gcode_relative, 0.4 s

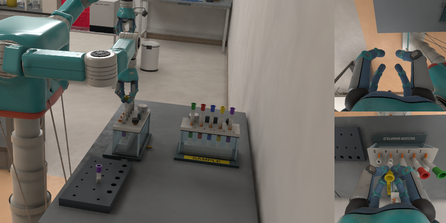R 399 -62 1026, 1 -2 -100, 78 63 -1, 8, tips 0 -12 122, 10 0 122, 0 10 122, -12 0 122. L 321 439 1169, -1 0 -100, 62 -78 0, 36, tips 0 25 123, 25 0 123, 0 -25 123, -25 0 123. Base. Camera 564 -1541 1555, -1 93 -36, 100 4 8

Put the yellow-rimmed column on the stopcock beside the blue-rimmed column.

T1 G91 G1 X-0.4 Y-0.2 Z-10.2 A0.0 B0.0 C0.0 S0.0
T1 M100 (middle) -1.0 0.4 0.4
T2 G91 G1 X0.0 Y0.0 Z0.0 A0.0 B0.0 C0.0 S36.0
